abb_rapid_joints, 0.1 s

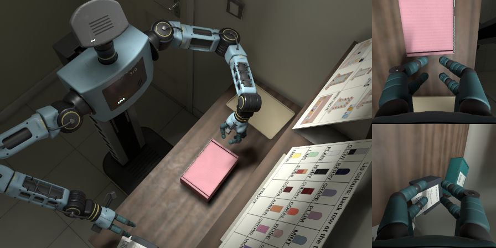R joints 28 111 -63 131 52 -10 43, 421 -353 992, 66 26 -70, 70 12 70, 25, tips 19 -21 132, 19 21 131, -19 20 131, -19 -21 131. L joints 66 50 -69 96 89 -86 41, 484 187 990, -7 -26 -96, -100 3 6, 20, tips 19 17 131, 19 -19 131, -19 -19 131, -19 18 131. Torso joints 773. Base. Camera 713 -340 2151, -31 34 -89, 76 65 -1
T_ROB_R: MoveAbsJ [28.3,110.8,-63.1,131.4,51.7,-9.7,43.4], vmax, fine, tool0;
T_ROB_R: g_MoveTo 25.2;
T_ROB_R: Set_thumb [18.7,-20.7,131.5];
T_ROB_R: Set_index [18.6,20.7,131.4];
T_ROB_R: Set_middle [-18.6,20.4,131.3];
T_ROB_R: Set_ring [-18.6,-20.6,131.3];
T_ROB_L: MoveAbsJ [66.3,49.7,-69.0,95.5,88.8,-86.5,41.4], vmax, fine, tool0;
T_ROB_L: g_MoveTo 19.6;
T_ROB_L: Set_thumb [18.8,17.0,131.2];
T_ROB_L: Set_index [18.6,-18.8,131.0];
T_ROB_L: Set_middle [-18.6,-19.1,131.0];
T_ROB_L: Set_ring [-18.6,18.4,130.9];
Set_torso [772.8];
Set_base [0.0,0.0,0.0];

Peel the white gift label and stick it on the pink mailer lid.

T_ROB_R: MoveAbsJ [61.1,113.0,-101.4,127.6,32.0,-0.3,45.9], vmax, fine, tool0;
T_ROB_R: g_MoveTo 24.2;
T_ROB_R: Set_thumb [18.7,-21.1,131.5];
T_ROB_R: Set_index [18.6,20.6,131.4];
T_ROB_R: Set_middle [-18.6,20.2,131.4];
T_ROB_R: Set_ring [-18.6,-19.6,131.3];
T_ROB_L: MoveAbsJ [65.0,52.5,-66.8,90.4,92.5,-85.5,32.3], vmax, fine, tool0;
T_ROB_L: g_MoveTo 10.6;
T_ROB_L: Set_thumb [18.8,12.0,131.2];
T_ROB_L: Set_index [18.6,-13.8,131.0];
T_ROB_L: Set_middle [-18.6,-14.1,131.0];
T_ROB_L: Set_ring [-18.6,13.4,130.9];
Set_base [-0.1,-0.1,0.0];
